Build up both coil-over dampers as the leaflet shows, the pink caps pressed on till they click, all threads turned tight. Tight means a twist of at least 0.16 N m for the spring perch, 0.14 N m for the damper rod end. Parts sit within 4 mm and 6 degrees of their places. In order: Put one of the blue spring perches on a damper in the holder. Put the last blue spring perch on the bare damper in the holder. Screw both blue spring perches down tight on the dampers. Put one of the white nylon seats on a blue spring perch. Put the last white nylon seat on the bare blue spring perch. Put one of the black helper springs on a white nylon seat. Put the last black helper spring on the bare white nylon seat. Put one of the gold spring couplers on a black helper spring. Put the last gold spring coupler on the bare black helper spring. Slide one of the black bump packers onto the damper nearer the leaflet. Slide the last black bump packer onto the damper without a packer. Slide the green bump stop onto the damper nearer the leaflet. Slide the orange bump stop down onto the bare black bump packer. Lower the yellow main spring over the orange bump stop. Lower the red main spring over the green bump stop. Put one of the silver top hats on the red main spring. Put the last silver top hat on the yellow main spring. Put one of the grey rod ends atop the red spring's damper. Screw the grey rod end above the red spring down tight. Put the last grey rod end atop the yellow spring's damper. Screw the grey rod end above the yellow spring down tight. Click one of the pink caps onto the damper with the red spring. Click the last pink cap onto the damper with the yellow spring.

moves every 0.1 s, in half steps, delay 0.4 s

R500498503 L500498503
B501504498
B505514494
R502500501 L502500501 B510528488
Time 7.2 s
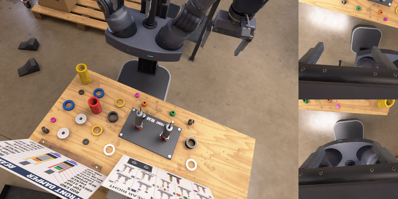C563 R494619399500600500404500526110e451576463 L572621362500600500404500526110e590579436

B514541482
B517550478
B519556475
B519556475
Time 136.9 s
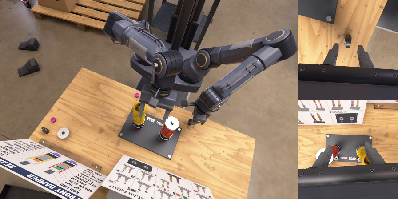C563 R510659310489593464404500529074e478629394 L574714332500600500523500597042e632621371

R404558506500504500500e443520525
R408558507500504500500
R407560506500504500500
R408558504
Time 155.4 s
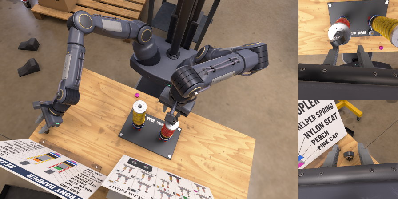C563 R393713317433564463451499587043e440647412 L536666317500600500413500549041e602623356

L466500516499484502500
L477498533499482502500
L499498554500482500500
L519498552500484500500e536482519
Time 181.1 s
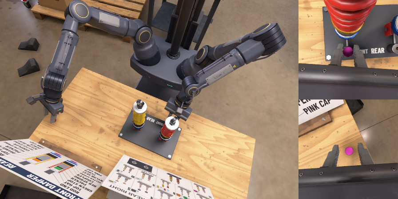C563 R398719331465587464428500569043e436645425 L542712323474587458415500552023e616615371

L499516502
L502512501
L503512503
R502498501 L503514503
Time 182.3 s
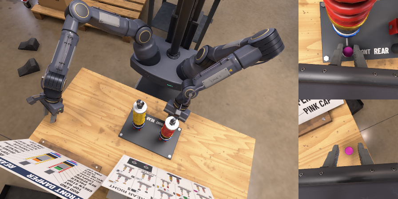C563 R398719331465587464428500569043e436645425 L542718323474587457415500552023e615617367

R502514501 L502494501499500502519
R502530501 L502498501
R502538501
R502534501500500500469 L503498505
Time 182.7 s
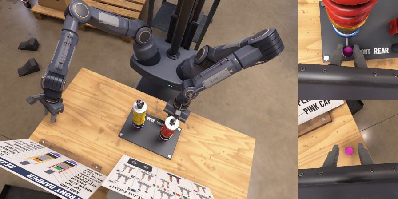C563 R398719331465587464428500569043e436645425 L542718323474587458415500552023e615617367

R502522501 L515492520
R502510501 L528484539
L550464547501504498500
L565446544503508497500
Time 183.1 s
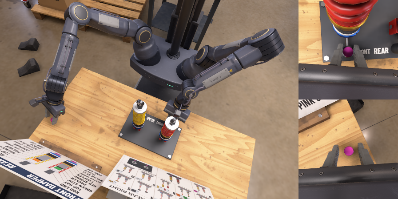C563 R398726331465587464428499569043e435648424 L542718323474587458415500552035e615617367

L566436524504510498500
L560434500504510498500
R503496503 L558430486505512497500
R508492506 L562422482505514497500
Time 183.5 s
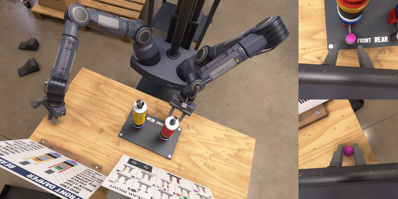C563 R398728331465587464428500569023e434648424 L549712330474587458416500554042e619613378

R522480518 L568418481504514498500
R540466533500498500500 L573420480504514498500
R562458544500496500500 L575434479504514495500
R581462547500494500500 L569464479503510497500
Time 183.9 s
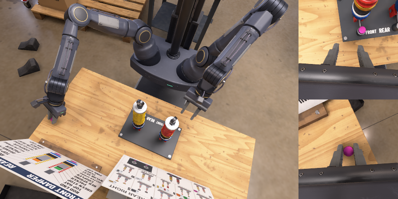C563 R398727331465587464428500569023e434648424 L563697330472589463420500560042e623608403

R593472544501492498500e532448542 L550486484501506498500
R603478542501492498500e533452538 L525496492
R603482539501490498500
R606482536498490499500 L502500501
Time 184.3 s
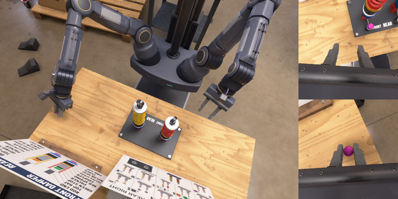C563 R410720340466586463426499567023e440636432 L579682325470590469427500568042e622608414

R608484533500490500500
R609484526501490498500
R608484517501488498500
R609484510500488500500e523484498
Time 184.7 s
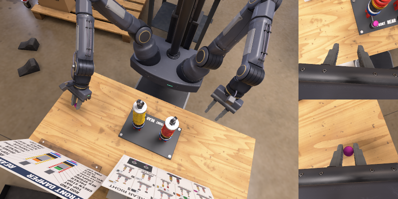C563 R433716348469586461422500562023e448626439 L582681324470591470428500569042e622608414

R611482501500490500500e514492486
R611482491501490498500
R609484482501488498500
R608484473500488500500
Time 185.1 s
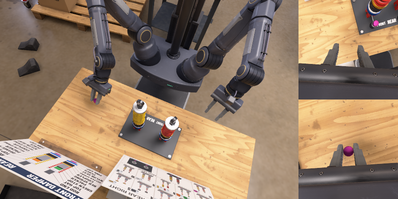C563 R456712352472587458417499555023e456620441 L582682324471591469428500569042e622608414

R605482468498490499500
R604482462498490499500e512516427
R603486461500490500500e517520420
R602492462500492500500e527520418
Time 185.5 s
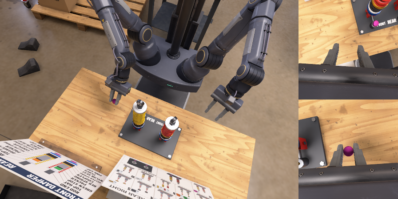C563 R479709348475587457413499549023e458620432 L582682324471591469428500569042e622608414

R589506468498492499500
R559530479498494499500
R530536489
R511520496500498500500
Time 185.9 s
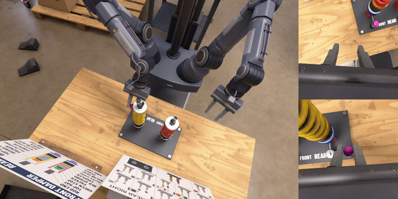C563 R502706340478587455410500543023e462624415 L582682324471591469428500569042e622608414

hold
hold
hold
hold
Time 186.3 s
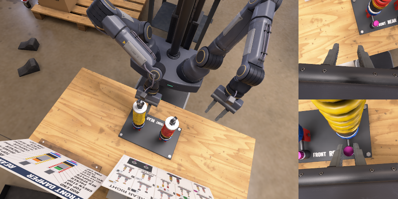C563 R510712336480587454408500540023e466627406 L582682324470591469428500569042e622608414

R497498503 L499498502
R496500505
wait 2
R499498502
hold
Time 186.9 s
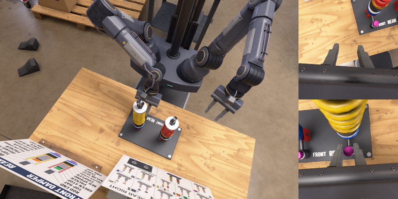C563 R510712337480587454408500540023e466627406 L582681324470591469428500569042e622608414

R500504503
R502514501
R502520501
R500522503
R500518503
R500514500
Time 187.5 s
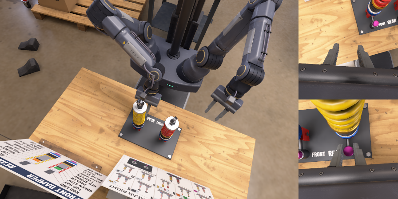C563 R510713337480587455408500540023e466627406 L582681324470591469428500569042e622608414

R499512502
R500512503
R500514503
hold
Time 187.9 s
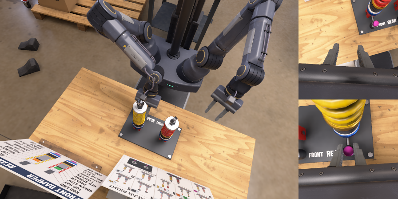C563 R510717337480587454408500540023e466629403 L582681324470591469428500569042e622608414

R500506503
R500496503
R500490503
hold
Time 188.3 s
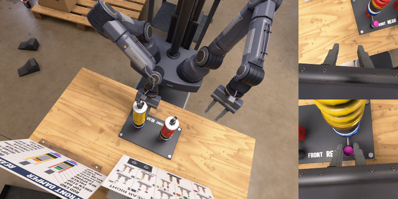C563 R510718337480586454408500540023e466629403 L582681324470590469428500569042e622608414

hold
hold
hold
R500494503499500502519
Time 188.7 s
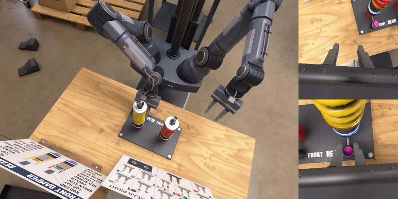C563 R510718337480587455408500540023e466629403 L582682324470591469428500569042e622608414

R500498503
hold
R501498506 L499500502
R506496521e495498506
R511488540
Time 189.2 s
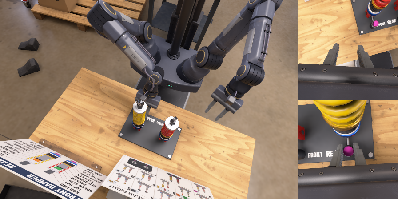C563 R510718337480587454408500540026e466629403 L582681324470590469428500569042e622608414

R504476564501498498500
R489464579501494498500
R458458572501492498500
R433456559503488500500
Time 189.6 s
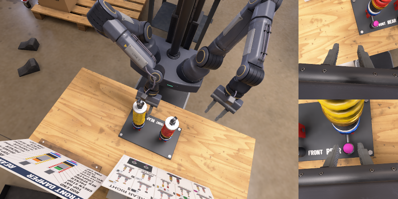C563 R511717339480587454408500540042e466628404 L582682324470591469428500569042e622608414

R422456547504488498500
R417456543504488498500e510468641
R420458543506486499500
R421460541506486499500
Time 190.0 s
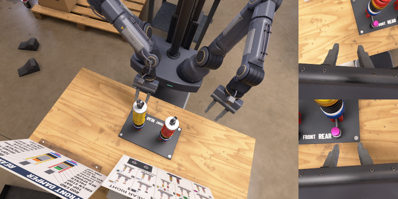C563 R506709354483587454406500535042e464620420 L582682324470590469428500569042e622608414

R427462538503486500500
R431462536503488500500
R428460536503488500500e584486546
R424458538503486500500
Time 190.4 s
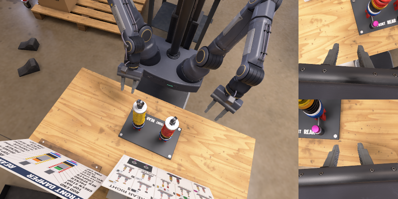C563 R486699364489589456403500525042e471611456 L582681324470591469428500569042e622608414

R420456543503486500500
R420458543504486501500
R424462541504488501500
R435470534503492500500
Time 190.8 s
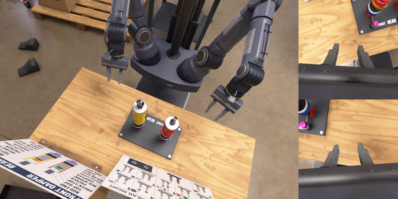C563 R473692371493590456402500517042e487607466 L582682324470591469428500569042e622608414

R454480524502494501500
R480492512
hold
hold
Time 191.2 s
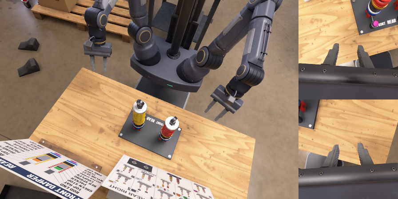C563 R454682380497590458400500508042e493607470 L582681324470590469428500569042e622608414

R500498500
hold
hold
hold
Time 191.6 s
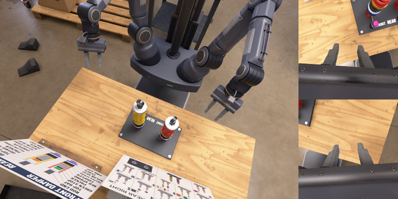C563 R452681382497591458400500506042e493607470 L582681324470591469428500569042e622608414

hold
hold
hold
hold
